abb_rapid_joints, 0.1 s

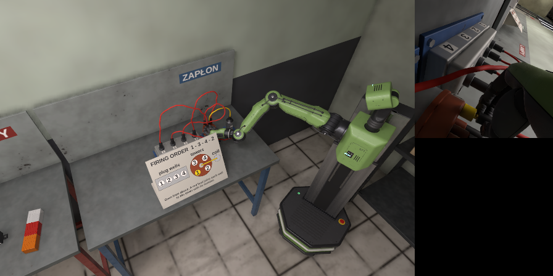R joints -35 95 85 -63 38, 389 -767 142, -27 -95 -16, 96 -27 -4, 8, tips 4 35 123, 22 58 125, 6 58 126, -10 43 56. Torso joints 637. Base. Camera 1238 23 1348, -49 -46 -75, -68 74 -1
MoveAbsJ [-34.8,94.8,85.4,-62.6,38.1], vmax, fine, tool0;
g_MoveTo 7.9;
Set_thumb [4.1,34.9,122.5];
Set_index [21.7,57.7,124.7];
Set_middle [5.9,58.0,126.0];
Set_ring [-9.9,43.1,56.0];
Set_torso [636.9];
Set_base [0.0,0.0,0.0];

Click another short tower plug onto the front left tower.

MoveAbsJ [-35.7,94.6,85.7,-62.3,38.8], vmax, fine, tool0;
g_MoveTo 0.0;
Set_thumb [19.9,71.1,104.8];
Set_index [20.1,40.2,116.9];
Set_middle [4.9,38.9,115.4];
Set_ring [-9.9,43.2,56.0];
Set_torso [636.0];
Set_base [0.1,0.0,0.0];
